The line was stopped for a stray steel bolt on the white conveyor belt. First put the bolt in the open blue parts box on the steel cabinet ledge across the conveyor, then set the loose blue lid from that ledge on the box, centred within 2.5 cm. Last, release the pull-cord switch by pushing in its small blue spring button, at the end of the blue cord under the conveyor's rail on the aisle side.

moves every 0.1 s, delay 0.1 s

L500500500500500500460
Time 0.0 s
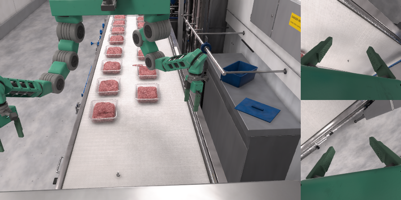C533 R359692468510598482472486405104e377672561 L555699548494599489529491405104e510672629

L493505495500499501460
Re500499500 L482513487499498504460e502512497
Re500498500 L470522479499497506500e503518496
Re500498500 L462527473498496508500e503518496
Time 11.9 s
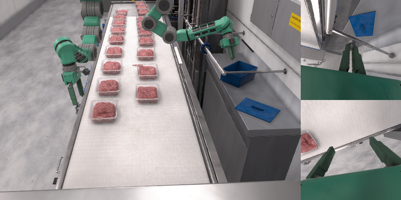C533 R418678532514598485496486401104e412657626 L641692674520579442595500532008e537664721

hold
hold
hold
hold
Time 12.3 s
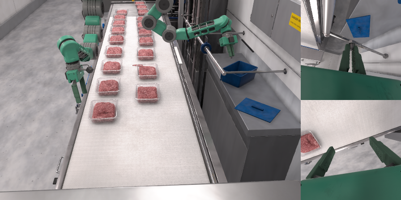C533 R420678535514598485497486401104e413657629 L641692679521579442594500534008e537664726

hold
hold
L508507513502497501500
L516514527504494502500
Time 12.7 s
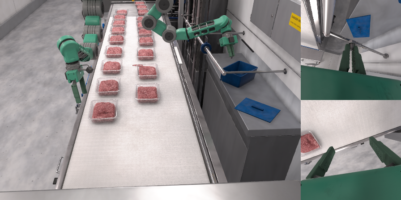C533 R420678535514598485497486401104e413657629 L641692679521579442594500534008e537664726

L523521541506490503500
L526523546508489503500
L528525550509488503500
L529525551508487504500
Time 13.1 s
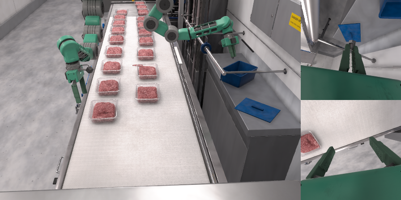C533 R420678535514598485497486401104e413657629 L649699693523584451590501544008e541664727

L528525551508487504500
L528525552508487504500
L528525552508487505500
L528526552508487505500
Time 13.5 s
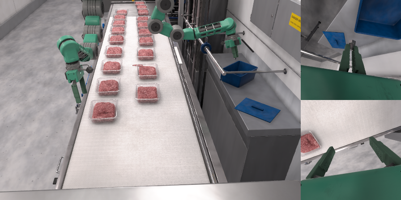C533 R420678535514598485497486401104e413657629 L660709713525590464582501558008e550664729

L527525550507487505500
L525524547507488505500
L522521542506490505500
L518516533505492504500
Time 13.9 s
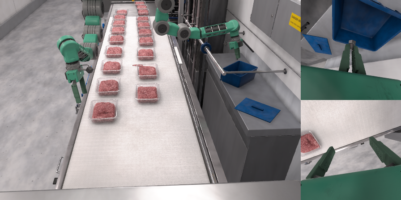C533 R420678535514598486497486401104e413657629 L670719733523594476571501571008e562662733

L511509520503495502500
hold
hold
hold
